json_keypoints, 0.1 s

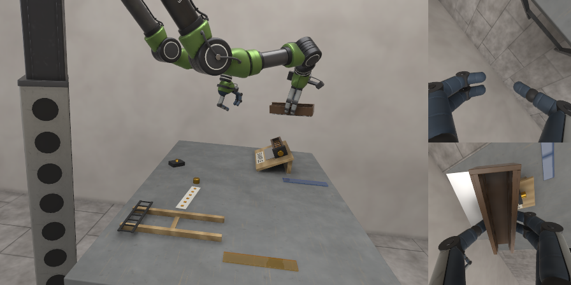R 710 -116 240, 2 26 -96, -71 -67 -20, 38, tips 0 -25 144, 12 29 146, -12 29 146. L 696 329 159, 44 7 -90, -88 -16 -44, 42, tips 0 30 129, 12 -29 130, -12 -29 130. Base. Camera -56 -1065 408, 41 87 -27, 91 -41 7
{"right": {"points": [706.9, -147.5, 355.8, 730.3, -96.8, 245.7, 689.3, -135.5, 234.2], "thumb": [0.0, -25.5, 144.4], "index": [11.5, 29.2, 146.1], "middle": [-11.5, 29.1, 146.3]}, "left": {"points": [643.3, 320.1, 266.8, 668.5, 324.2, 145.6, 722.9, 333.8, 172.9], "thumb": [0.0, 29.9, 129.2], "index": [11.5, -28.8, 130.4], "middle": [-11.5, -28.8, 130.4]}, "base": [0.0, 0.0, 0.000]}

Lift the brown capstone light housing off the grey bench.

{"right": {"points": [730.0, -189.8, 358.7, 727.7, -156.6, 241.5, 695.8, -185.1, 241.8], "thumb": [0.0, 1.2, 133.9], "index": [11.5, 3.9, 138.1], "middle": [-11.5, 4.3, 138.3]}, "left": {"points": [642.9, 320.6, 267.5, 668.0, 324.5, 146.2, 722.8, 334.2, 173.8], "thumb": [0.0, 30.6, 129.5], "index": [11.5, -29.4, 130.5], "middle": [-11.5, -29.4, 130.5]}, "base": [0.0, 0.1, 0.000]}
